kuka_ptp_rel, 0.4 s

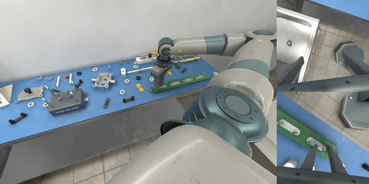R joints 93 92 -102 130 -96 83 39, 369 -487 31, 0 0 -100, 1 100 0, 37. L joints -10 119 23 110 120 -90 28, 451 474 307, 0 0 -100, 0 -100 0, 128. Torso joints 704. Base. Head -44 49. Camera 109 -54 546, 46 -45 -76, -70 -72 0

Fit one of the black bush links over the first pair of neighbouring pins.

R: PTP_REL {A1 2.32, A2 -0.02, A3 3.59, A4 0.73, A5 3.75, A6 4.56, A7 -0.57}
